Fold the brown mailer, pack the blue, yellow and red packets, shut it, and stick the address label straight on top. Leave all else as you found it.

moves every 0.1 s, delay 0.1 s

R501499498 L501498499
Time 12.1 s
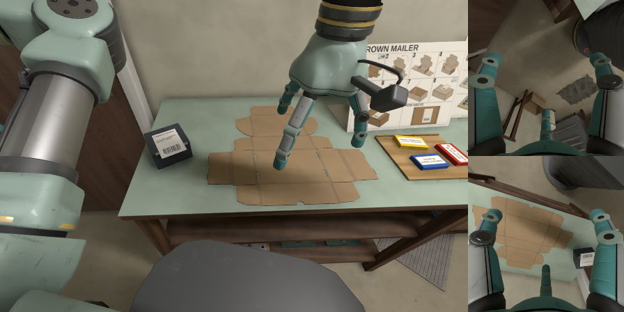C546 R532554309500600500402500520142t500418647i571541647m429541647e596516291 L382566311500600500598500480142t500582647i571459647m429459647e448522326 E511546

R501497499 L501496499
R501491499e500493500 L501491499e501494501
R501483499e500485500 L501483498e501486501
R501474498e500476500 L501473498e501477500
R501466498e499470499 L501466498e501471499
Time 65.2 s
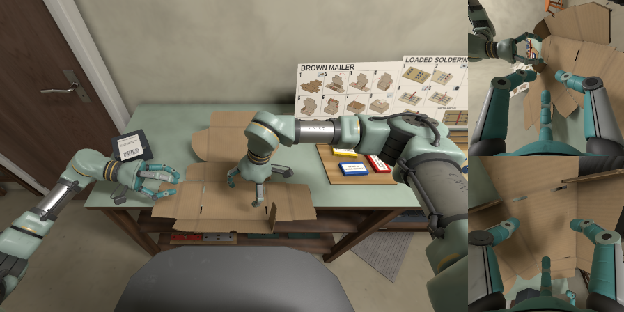C548 R513635329492600498432493427090t500445647i544525647m454527647e588567313 L456625329596527494476572435036t500526647i523487646m478487646e384608263 E500549

R483527499502482493500t500503500i496498500m504497500 L494517506470490492500
R489527499502487495500t500504500i497498500m504498500 L496511504480493494500
R495526498m504498500 L498506502489496497500
R499522498t500504500 L500501500
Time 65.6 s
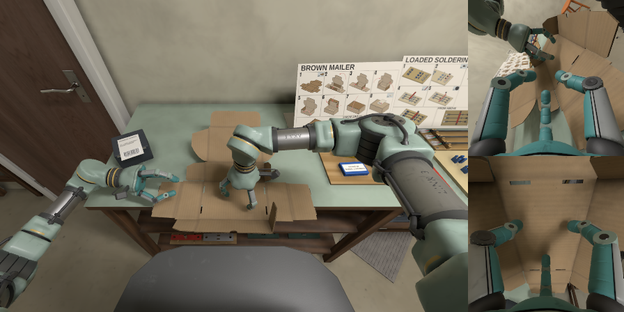C548 R508644329499600500447499415080t500451647i540523647m458524647e577569316 L454630331598517498489551415036t500526647i523487646m478487646e387611263 E500549

R501516499t500501500i498499500
R501510499t500501500i499500500
R501508499
hold
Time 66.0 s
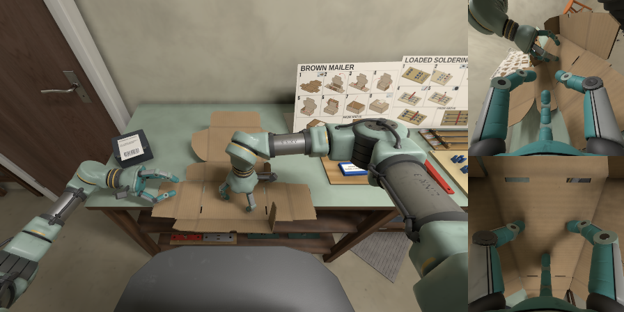C548 R508647329500600500448500415077t500454647i540523646m460523646e575572316 L454631332599517498490550414036t500526647i523487646m478487646e387612263 E500549

Rt500501499
Rt500502499
hold
Ri497500501
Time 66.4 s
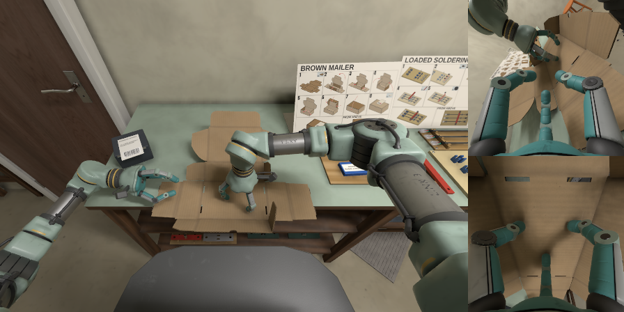C548 R508647330499600500448499414076t500455646i541523646m461523646e575572316 L454631332599517498490549414036t500526647i523487646m478487646e387612264 E500549

Rm500499501
L502498500
Rt500501501i496499502 L503498500
hold
Ri495499502
hold
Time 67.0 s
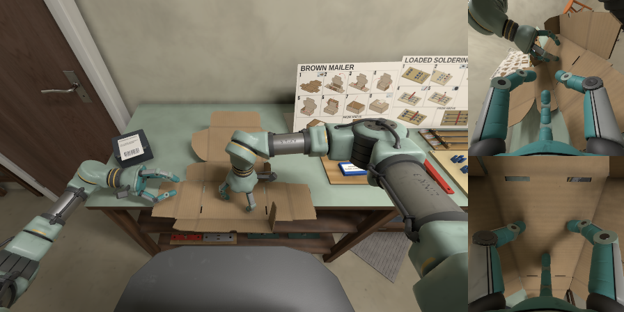C548 R508647330500600499448499414076t500455647i541523646m461523646e575572316 L455631332599517498490550414036t500526647i523487646m478487646e387612264 E500549

hold
Ri495500501 Lt500502500i501500501m498500501
R502508498501501500500i494500501 Lt500517504i515492504m485492504
Lt500544501i541477501m460477501
Lt500568487i560466489m441466489
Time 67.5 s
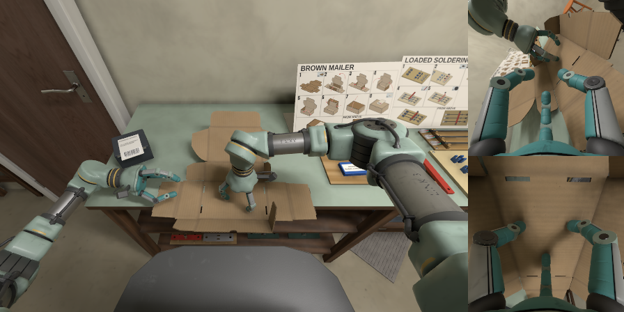C548 R508647330500600499448499414076t500455647i541523647m461523646e575572316 L455631332599517498490550414055t500536650i530482649m469483649e387612264 E500549

Rt500500499m500499501 Lt500562479i551471484m449471484
Ri493500501 Lt500534484i530482485m469482485
Lt500516489i513492491m487492491
Rt500499500 Li511494491m489494491
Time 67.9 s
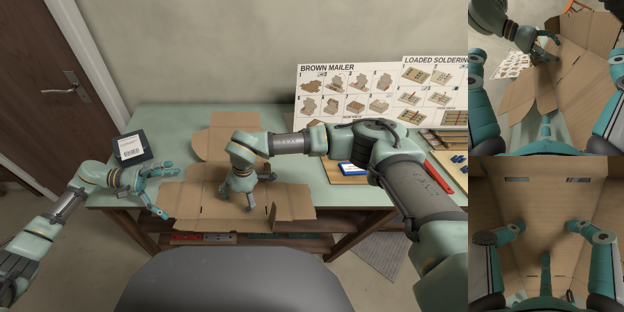C548 R508647329500600499448499415075t500455646i540522647m460523646e575572316 L455631332599517498490550414142t500601634i587450636m413450636e387612264 E500549

Lm492495493
Ri493500500 Lt500503497i505497495
Lt500501498
Rm501500501 L503502499
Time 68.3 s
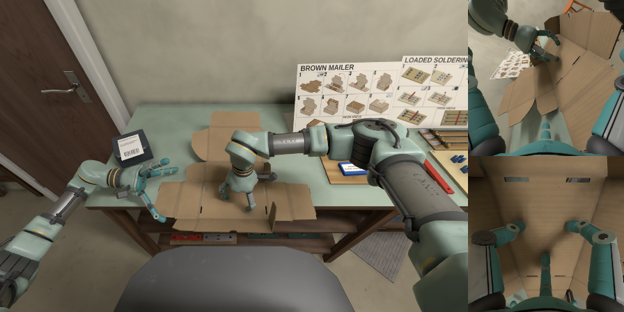C548 R508647329500600499448499415076t500454646i540522647m460522646e575572316 L455631332599517498490550414142t500609628i595445629m405445629e387612264 E500549

Ri493501500 L510509499502500500500
L519516498503501500500
L526517498503501500500
L531513498
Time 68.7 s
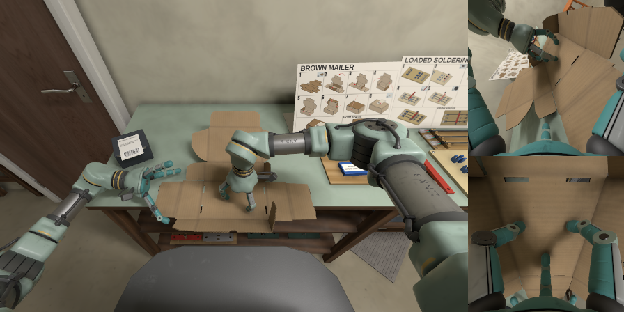C548 R508647329499600499448499415076t500454646i540522646m460523646e575572316 L458634332599517498490551415142t500608627i595445629m405445629e389613264 E500549

L534507499
L536503499501500500500e519514502
L538500499
Ri492501500 L538499498
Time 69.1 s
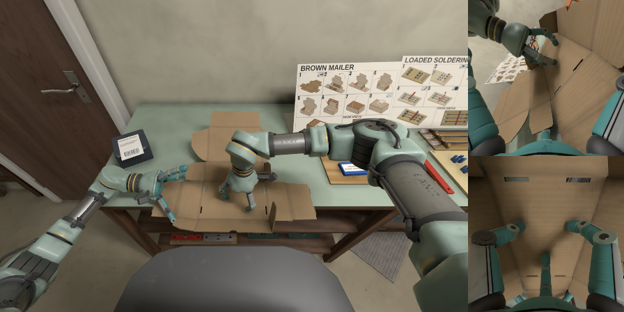C548 R508647329499600499448499415076t500454646i540522646m460523646e575572316 L468637332599517498489552416142t500608627i595445629m404444628e394617265 E500549

L539498498
Ri492501501 L536495498
Ri492501501m501501501 L528488497m501501501
Ri492501501 L518480496t500502499
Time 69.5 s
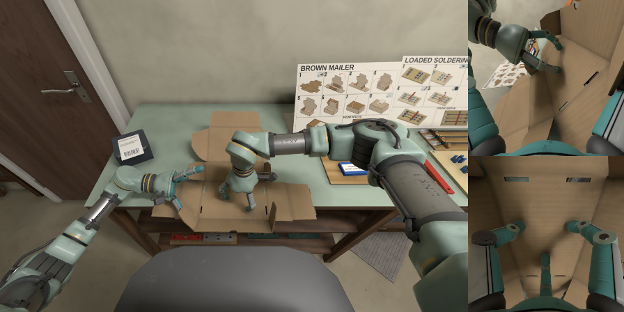C548 R508647329499600499448499415075t500454646i540523646m460522647e575572316 L479636331599517498489553416142t500608627i595445629m404445628e399621265 E500549

L512473495
L510468494501500499500t500499501i500500501m504500503
L509468494
Rm501504502 L507471495502501499500
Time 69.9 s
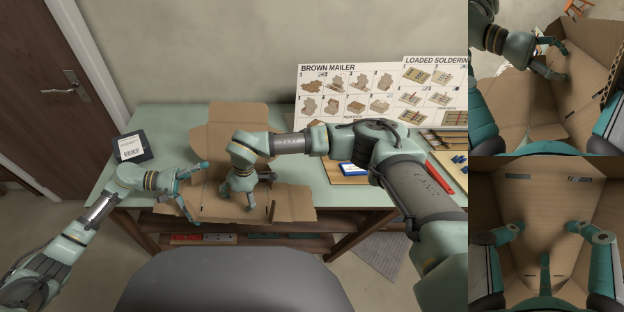C548 R508647329500600500448499415074t500454646i539523647m461520646e576572315 L482630330598518499490553416142t500610627i596445629m401446626e399621264 E500549

Rt500501501 L504480496t500496503i495503504m509502507
Rm501505501 L502488498t500495503i494503504m510503508
L500493498i495503503
Ri493501500m501506501 L500495498m507502506
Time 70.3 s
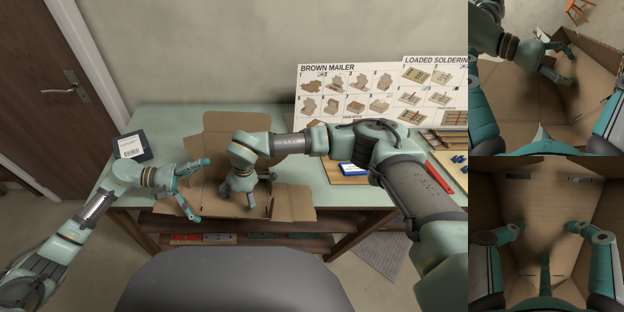C548 R508647330499600500448500415074t500454647i539523647m461520647e576572316 L482625329598518499490554416142t500608628i590448633m403446628e397620264 E500549

L499496498i499500501m506502505
Rm501506501
Rm501507501 L498497499t500499501
L498497499
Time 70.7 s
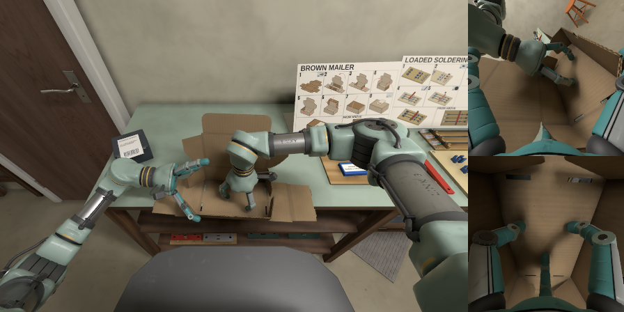C548 R508647330500600500448500415074t500455647i538523647m460521647e575572316 L481624329599517499490554416142t500606629i589448634m404446629e397619264 E500549

Ri494500500m501507501 L497497499t500497503i498502502m508504506
Ri495500500m501507501 Lm507504506
Lt500496503
Rt500500499 Li498501501
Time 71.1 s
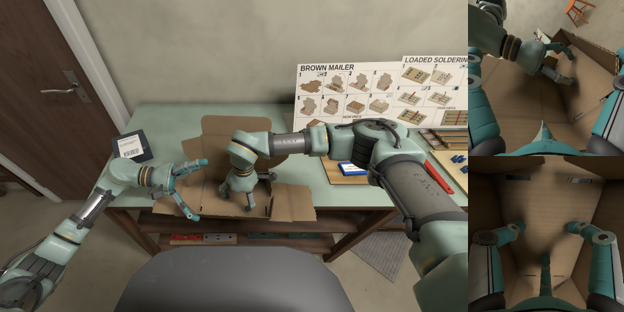C548 R508647330499600500447500415074t500455647i538523646m460522647e575572316 L480624329599517499490554416142t500605630i588450636m407448631e396619264 E500549

L500499499t500497502m505503504
Ri496500501m501507501
Lt500497502i499500500
Lt500494505i496502502m508505506
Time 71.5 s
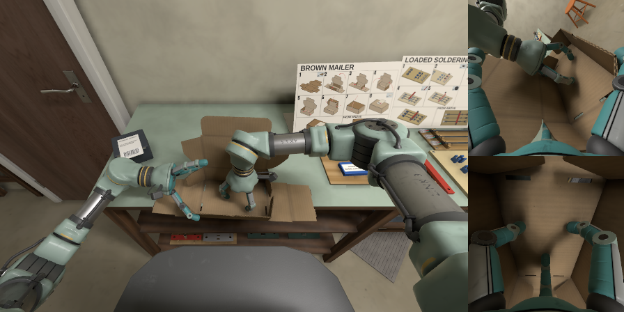C548 R508647330499600500447499415074t500455646i538523646m461522647e575572316 L480624329599517499490554416142t500603631i586450637m408448632e396619264 E500549

Rm501508501
Ri496499501 Lt501494504i496502502m508505506
Ri496499501 Lt501493504i495503502m509506506
Ri496499501 L502498499t501493504i495503502m510506506
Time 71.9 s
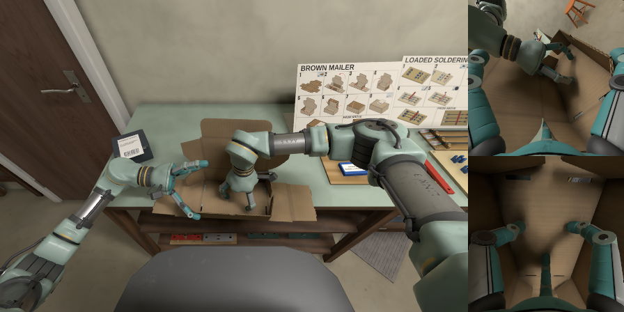C548 R508647330499600500447499415074t500455646i539523646m461522647e575572316 L480624329599517498489554416142t500600634i582453639m410450634e396619264 E500549

Rm500508500 Li495503503m511507507
Rt500500501 Lt501494504i495503503m511506507
Ri496500501 Lt501493504i494504503m512507507
Ri497500501 Lt501492505i494504503m513508508
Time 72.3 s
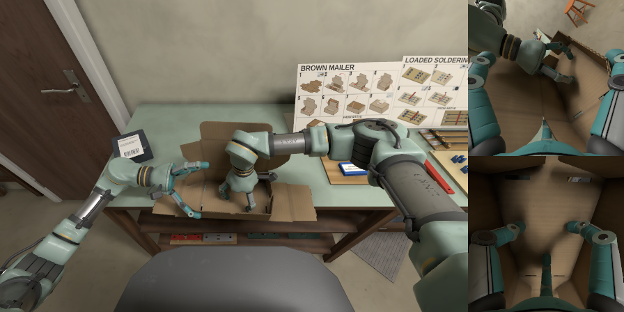C548 R508647329500600500447499415075t500455646i539523646m462525646e575572316 L480624329598517499489554416142t500596637i575456642m414453636e396619264 E500549

Rm499505501 Lt501487507i490506505m517510510
Rt500499500m499504501 Lt501488507m518510510
Rm498503501 Lt501488506i493504504m518510510
Rm498502501 Lt500492504
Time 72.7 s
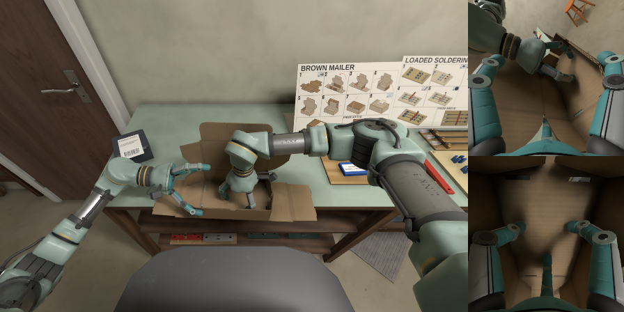C548 R508647329500600500448500415075t500455647i539523647m462526646e575572316 L479624329598518499490554417142t500588642i566462647m417455638e396619264 E500549

Lt500497502i502499500m514507508
Rm498501501 Lt500499501i505497498m513506507
Rt500499500m497501501 Li503498499m508504504
L503498498500500499500t500499500i498501501m501501501
